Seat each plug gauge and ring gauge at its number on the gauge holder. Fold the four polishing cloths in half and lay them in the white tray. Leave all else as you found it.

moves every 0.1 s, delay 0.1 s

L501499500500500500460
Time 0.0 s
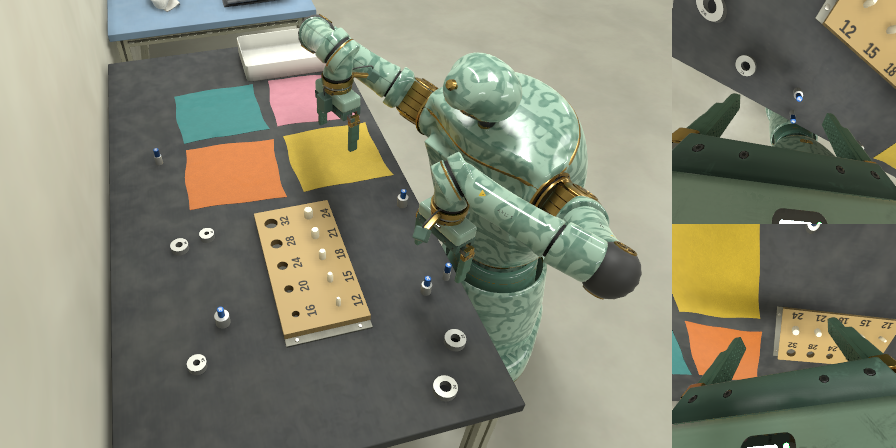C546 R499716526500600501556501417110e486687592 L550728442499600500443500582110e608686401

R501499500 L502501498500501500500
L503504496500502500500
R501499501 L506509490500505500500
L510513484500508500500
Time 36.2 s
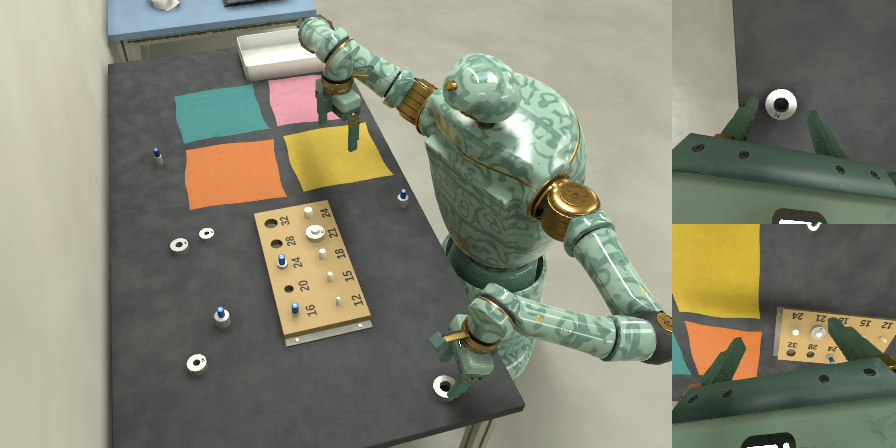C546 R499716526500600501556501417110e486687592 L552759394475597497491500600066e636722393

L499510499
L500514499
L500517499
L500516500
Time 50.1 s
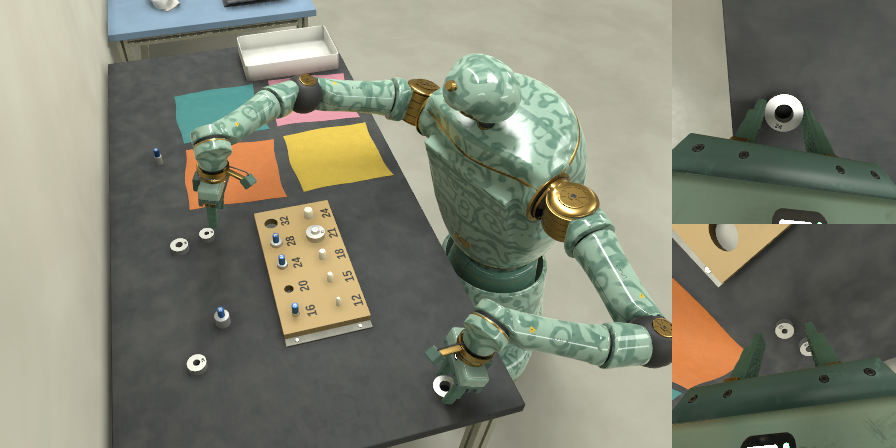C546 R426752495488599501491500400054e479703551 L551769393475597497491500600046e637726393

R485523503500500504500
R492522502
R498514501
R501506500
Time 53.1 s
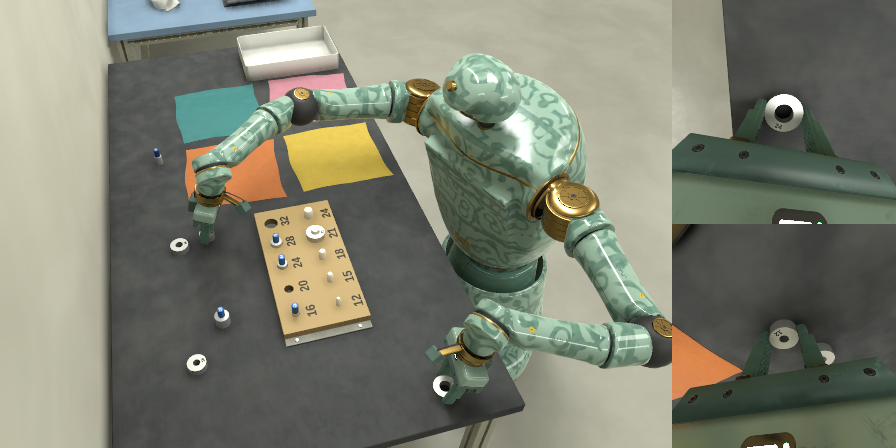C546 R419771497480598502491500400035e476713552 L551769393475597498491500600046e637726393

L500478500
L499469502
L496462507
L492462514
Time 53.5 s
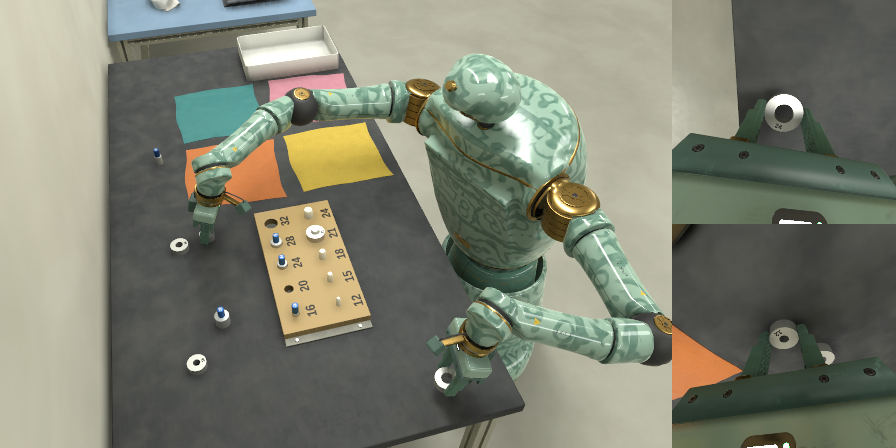C546 R419771497480598502491500400035e476713552 L551759394475597498491500600046e636723393

L485474525500502500500
L479487534500504500500
L476496539500505500500
L476498539500505501500
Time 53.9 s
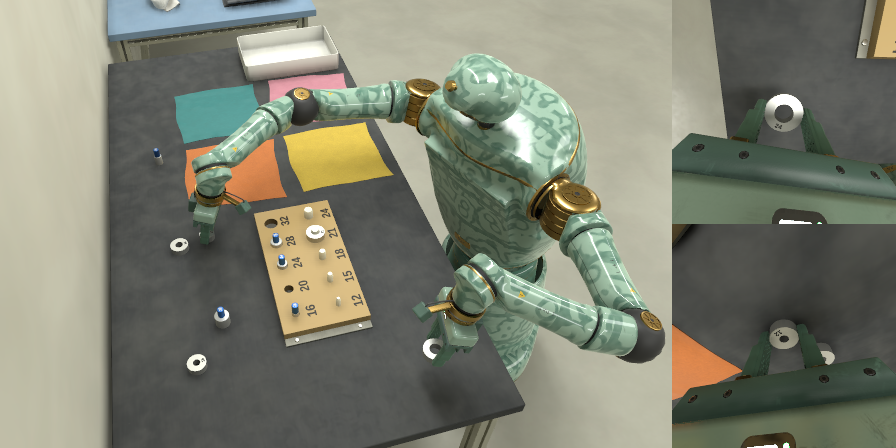C546 R419771497480598502491500400035e477713552 L544750405475597498494500600046e627719391

L476499539501505501500
L476499539501505500500
L476499540500504500500
L476498540500504501500
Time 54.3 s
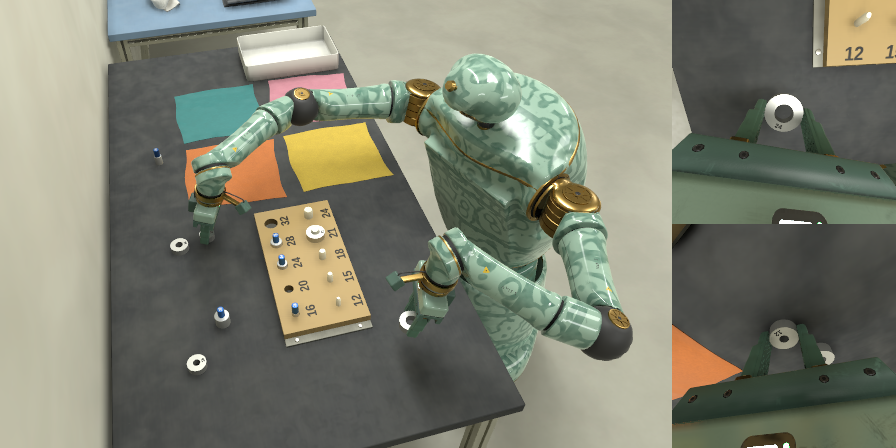C546 R419771497480598502491500400035e477713552 L534750421475597500501500600046e613718392

L476498539500504501500
L476498539500505500500
L476499539500505500500
L476499539501504501500
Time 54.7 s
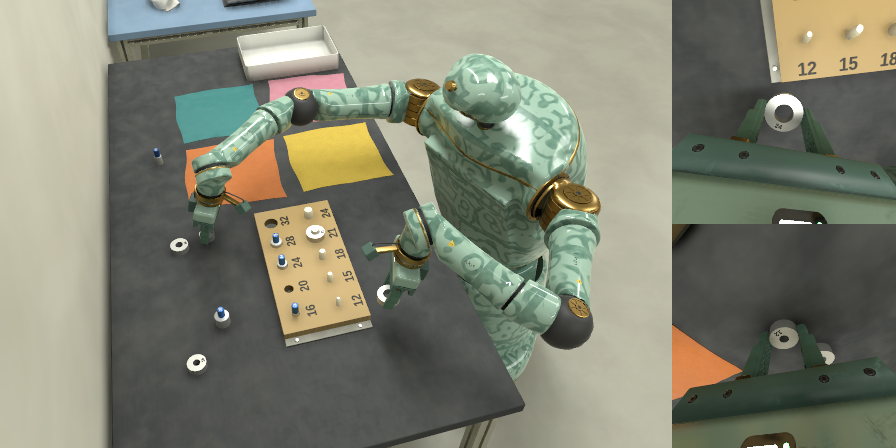C546 R419771497480598502491500400035e477713552 L524750438475597502508500600046e596715396

L476498539501504501500
L476498539500504501500
L476498540500504501500
L476499539500504500500
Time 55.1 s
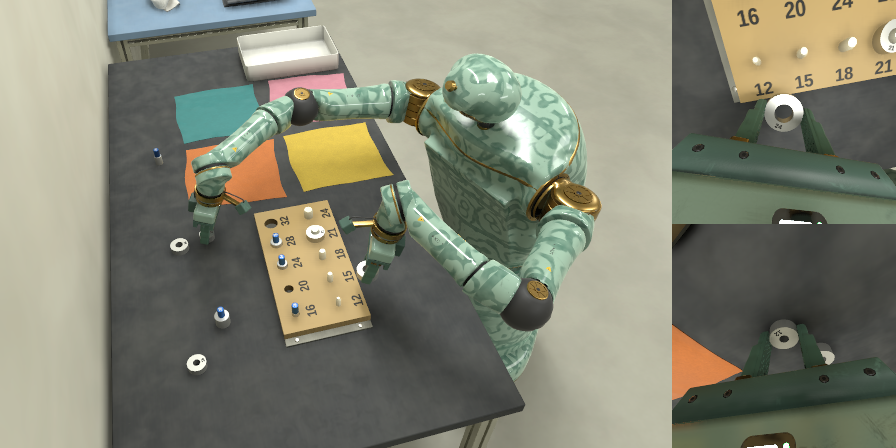C546 R419771497480598502491500400035e477713552 L513750455475597503513500599046e581712403

L476498538500505500500e466500526
L476498539500505501500
L476498539500504501500
L476498539500504501500
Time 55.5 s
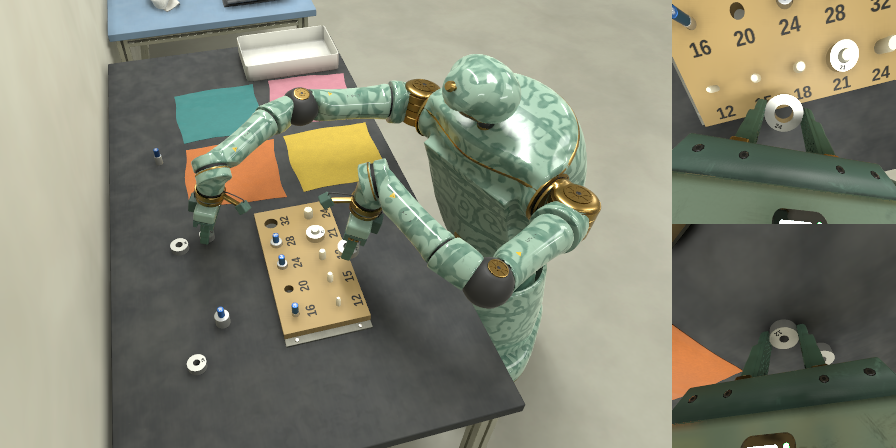C546 R419771497480598502491500400035e476713552 L503750471476597505520500598046e566711414

L476498539500505501500
L476498539501505501500
L476498539501504501500
L476499538500504501500
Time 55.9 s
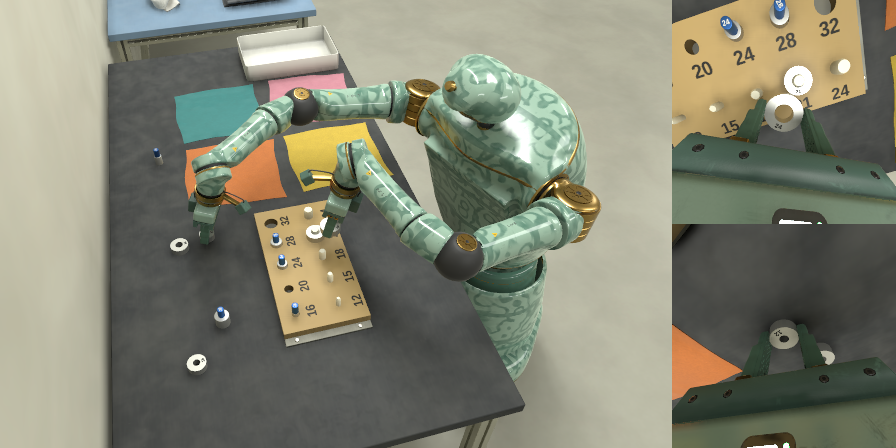C546 R419771497480598502491500400035e476713552 L493750487476597507526500597046e555710429

L476498539500504501500
L476499538500504501500
L480503532500504501500
L485509524501503501500
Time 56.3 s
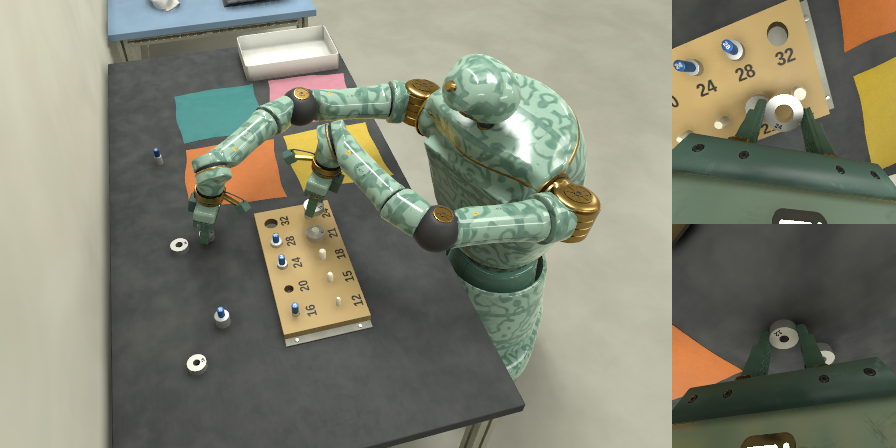C546 R419771497480598502491500400035e476713552 L483750504476597508532500595046e547710447

L492511513
L497510504
L500506500
hold
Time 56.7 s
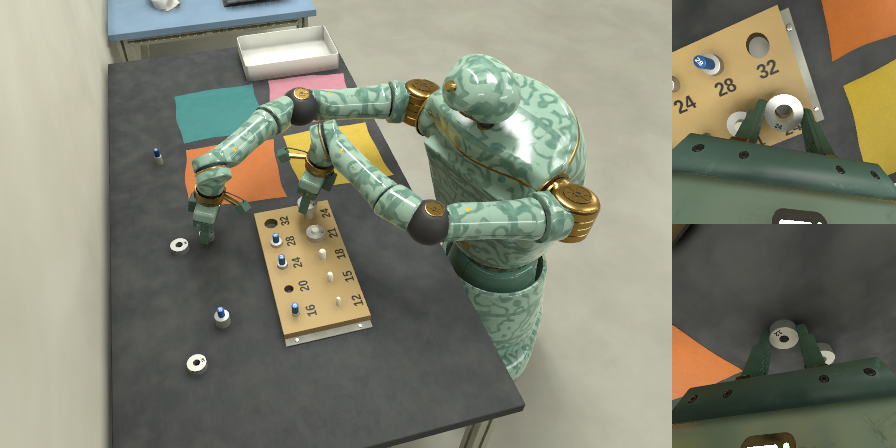C546 R419771497480598502491500400035e476713552 L480755509476597509533500594046e545714454

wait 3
L502500501
L502501501
L502503501
L501504500
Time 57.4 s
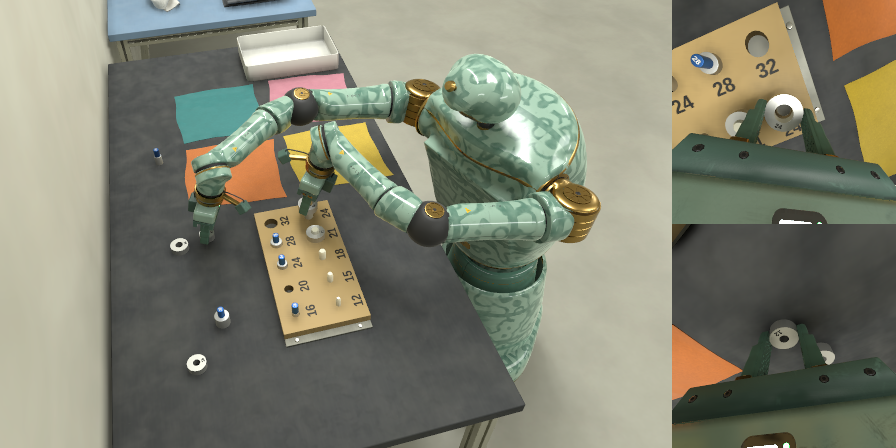C546 R419771497480598502491500400035e476713552 L480755509476597509533500594046e545715454

L501505500
L501504500e499507501
L501504500
L501504501
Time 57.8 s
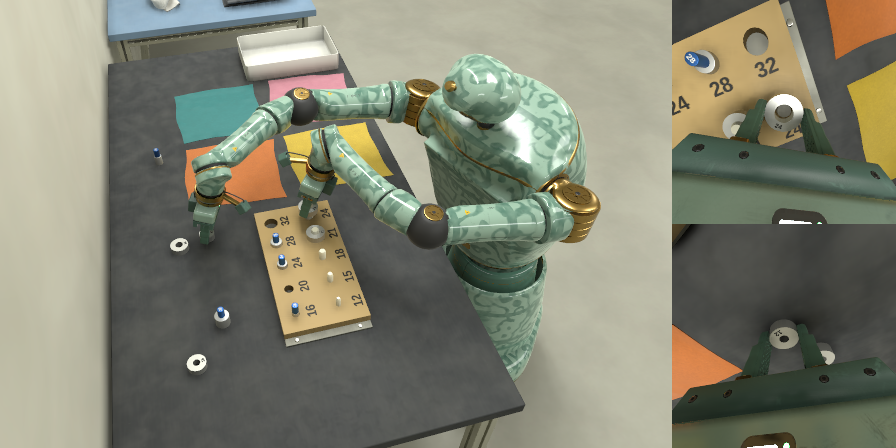C546 R419771497480598502491500400035e476713552 L481758509476597509533500594046e544716453

L501505500
L500505500
L500504500
L501504500
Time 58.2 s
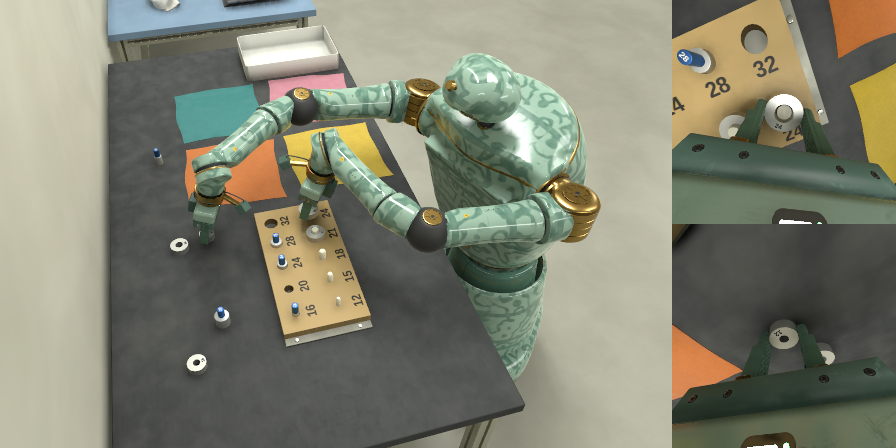C546 R419771497480598502491500400035e477713552 L480760509476597509533499594046e544719453

L501504500
L501505500
L501505500
L501503500
